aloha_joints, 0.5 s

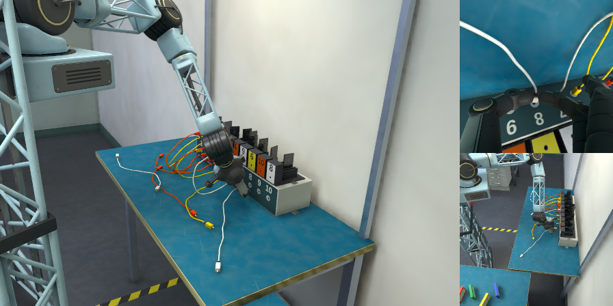R joints -18 91 -36 109 -26 -63 -17, 672 -132 852, 59 9 -80, 27 91 30, 6, tips 0 -17 158, 30 95 176, 0 13 160, -30 95 176. Torso joints 842. Camera -370 -868 1493, 74 56 -37, 61 -79 4
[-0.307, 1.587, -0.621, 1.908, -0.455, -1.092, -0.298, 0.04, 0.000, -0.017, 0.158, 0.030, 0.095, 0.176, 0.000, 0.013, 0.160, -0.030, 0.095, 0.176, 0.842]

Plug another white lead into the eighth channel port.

[-0.293, 1.585, -0.627, 1.871, -0.478, -1.065, -0.280, 0.00, 0.000, -0.012, 0.156, 0.030, 0.094, 0.176, 0.000, 0.007, 0.157, -0.030, 0.095, 0.176, 0.842]
